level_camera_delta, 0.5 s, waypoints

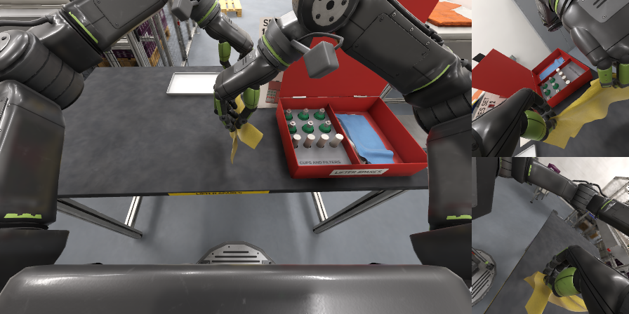R 2 254 262, 0 100 0, -100 0 1, 0, tips 16 44 123, 23 55 125, 4 53 125, -13 49 121, -28 51 109. L 2 255 434, 1 100 0, -100 1 0, 0, tips 15 -43 122, 20 -56 125, 4 -52 123, -13 -50 122, -28 -52 110. Base. Head 0 55. Camera 469, 0 82 57, 100 0 0

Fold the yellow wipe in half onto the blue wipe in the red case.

R501500500500500500500t502523489i497484493m501494496r500501500 L501499500500500500500t504477489i500516493m500505498r500499500l500500500 B500404500 E501500
